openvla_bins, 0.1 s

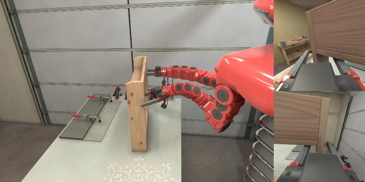R 32 -130 1408, -99 0 17, 15 -46 88, 54. L 9 54 1051, -88 27 -38, -46 -38 80, 76. Camera 874, -6 -89 -46

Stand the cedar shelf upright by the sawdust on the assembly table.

128 128 128 128 128 128 172 128 128 128 128 128 128 242
